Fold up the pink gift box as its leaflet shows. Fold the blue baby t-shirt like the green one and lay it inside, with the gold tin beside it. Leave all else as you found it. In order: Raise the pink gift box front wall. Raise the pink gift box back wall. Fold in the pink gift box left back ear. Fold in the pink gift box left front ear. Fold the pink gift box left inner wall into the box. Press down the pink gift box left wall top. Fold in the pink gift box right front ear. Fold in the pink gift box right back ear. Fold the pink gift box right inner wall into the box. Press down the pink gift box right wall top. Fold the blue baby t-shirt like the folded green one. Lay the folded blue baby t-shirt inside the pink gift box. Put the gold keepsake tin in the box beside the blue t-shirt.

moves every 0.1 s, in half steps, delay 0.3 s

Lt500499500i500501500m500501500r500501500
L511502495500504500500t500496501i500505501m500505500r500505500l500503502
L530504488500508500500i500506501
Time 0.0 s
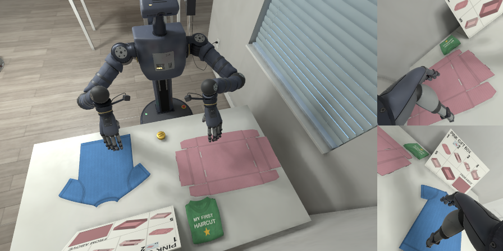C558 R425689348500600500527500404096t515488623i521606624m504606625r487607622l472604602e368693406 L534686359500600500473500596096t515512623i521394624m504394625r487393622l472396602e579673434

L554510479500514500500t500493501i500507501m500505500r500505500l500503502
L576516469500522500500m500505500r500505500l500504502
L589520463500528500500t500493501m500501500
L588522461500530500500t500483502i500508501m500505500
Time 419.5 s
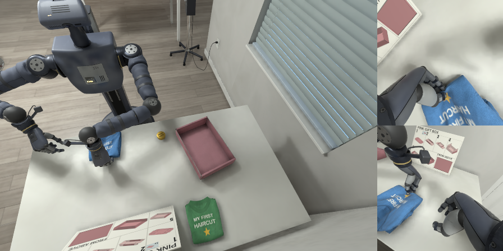C558 R352703341541591512534497406015t514526624i515568625m507544574r490540566l479539559e250668392 L400721334493591542484458589003t515465625i521448626m504446626r488445622l472443609e463676386

Lt502480493i499511496m501506497
Lt503470487i498516493m501509495
Lt504467485i497518492
Li497518492
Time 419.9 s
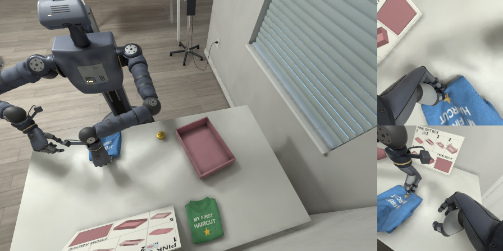C558 R352703341541591512534497406015t514526624i515568625m507544574r490540566l479539559e250668392 L400721334493591542484458589000t515465626i521450625m504450626r488452622l472450609e463676386

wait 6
L501498502498500501500
L501492502496500500500
L501486502495498498500
L501482502493498499500m500509495
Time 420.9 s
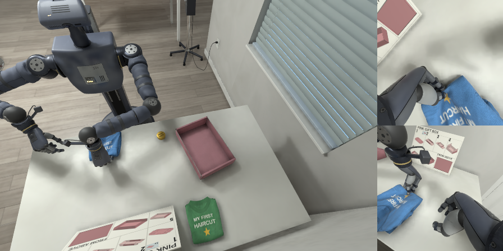C558 R352703341541591512534497406015t514526624i515568625m507544574r490540566l479539559e250668392 L400721334493591542484458589000t515463625i521450626m505451626r488453622l472451609e463676386

L499478503491500500500e509484500
L499476503490500498500
L502476504490500498500
L502478504490500498500
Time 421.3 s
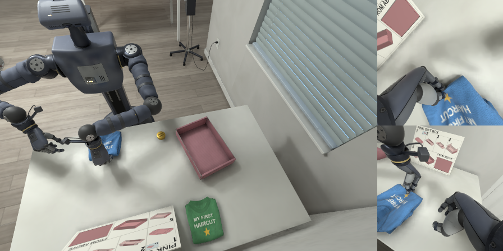C558 R352703341541591512534497406015t514526624i515568625m507544574r490540566l479539559e250668392 L400719334493592539483461590000t515463625i521450626m505451626r488453622l472451609e464675386

L500474504488500497500
L499472507486500498500
L502472508485500496500
L502470510485500496500
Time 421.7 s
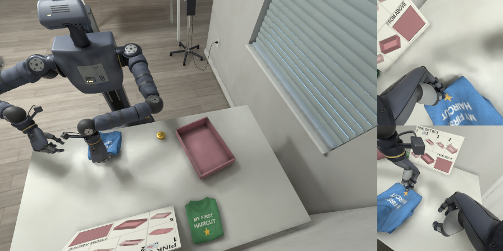C558 R352703341541591512534497406015t514526624i515568625m507544574r490540566l479539559e250668392 L400714334494595531483469593000t515463625i521450626m504452625r488453622l472451609e466672387

L501470511483500497500
L501470511486500498500
L502476508488500499500
L501482506493500499500
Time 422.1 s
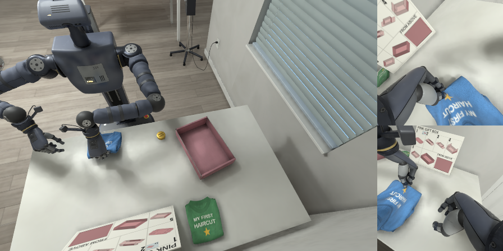C558 R352703341541591512534497406015t514526624i515568625m507544574r490540566l479539559e250668392 L400708335496598520482480596000t515463625i521450626m503452625r488453622l472451609e468669387

hold
L500498500497500499500
L500500500
hold
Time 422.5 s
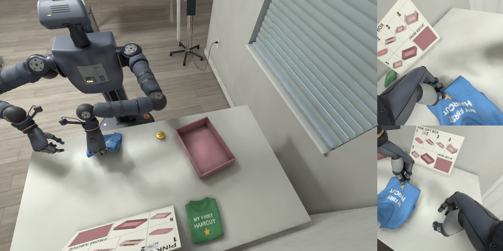C558 R352703341541591512534497406015t514526624i515568625m507544574r490540566l479539559e250668392 L401703337498599511482489598000t515463625i521450626m503452625r488453622l472451609e470668388

hold
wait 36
L499492503497500499500
L499484507490500498500
L501472511483500497500
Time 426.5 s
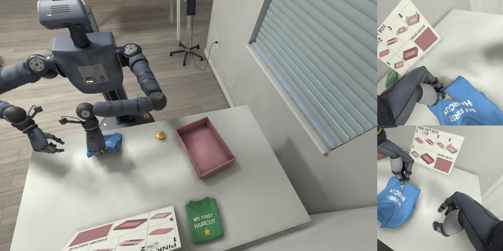C558 R352703341541591512534497406015t514526624i515568625m507544574r490540566l479539559e250668392 L400702337498599510482490598000t515463625i521450626m503452625r488453622l472451609e470667388

L502464514478498495500
L502460514476498496500e511476504
L505460515476498496500e513474505
Re498498501 L507460515475498494500
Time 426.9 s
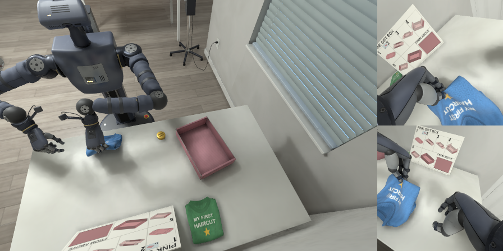C558 R352703341541591512534497406015t514526624i515568625m507544574r490540566l479539559e250668392 L401698338500600501482499598000t515463625i521450626m503452625r488453622l472451609e471666388

L507460515477500493500
L509456514478498495500
L511458515480498496500
L513456514480498496500
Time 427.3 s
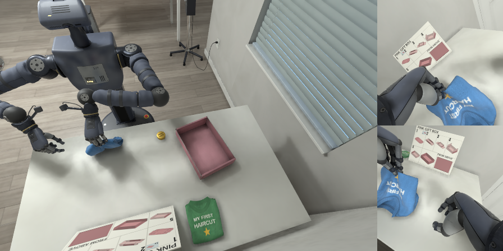C558 R352703341541591512534497406015t514526624i515568625m507544574r490540566l479539559e250668392 L402689341503598483481518596000t515463625i521450626m503452625r488453622l472451609e474661389

L516458515480496496500
L520460515480496496500
L524462513482496495500t504469486
L526466514488498497500
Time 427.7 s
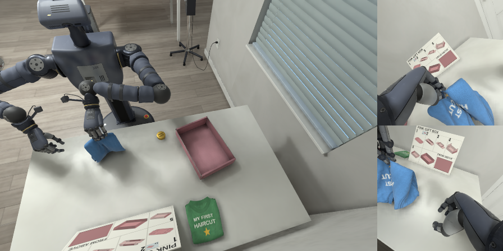C558 R352704341541591512534497406015t514526624i515568625m507544574r490540566l479539559e250667392 L404681343506595470480531593000t515463625i521449626m503452625r488453622l472451609e476657390

L531468514492498497500e526464523
L535470514494496496500e533452529
L538472515495496498500e534468530
L543474517495498498500e536488534
